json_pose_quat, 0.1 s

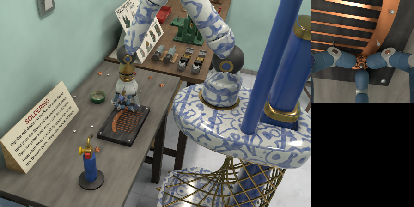R 418 70 26, -1 0 -100, 93 -36 -1, 16, tips 0 -17 132, 14 7 131, -13 7 131. Base. Camera 59 994 821, 20 -77 -61, -95 -30 6
{"arm": {"position": [0.418, 0.070, 0.026], "rotation": [0.002, -0.825, -0.565, 0.004], "gripper": 0.016, "thumb": [0.000, -0.017, 0.132], "index": [0.014, 0.007, 0.131], "middle": [-0.013, 0.007, 0.131]}, "base": [0.000, 0.000, 0.000]}

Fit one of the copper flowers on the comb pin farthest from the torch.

{"arm": {"position": [0.417, 0.070, 0.026], "gripper": 0.001, "thumb": [0.000, -0.016, 0.131], "index": [0.012, 0.004, 0.130], "middle": [-0.011, 0.006, 0.130]}}
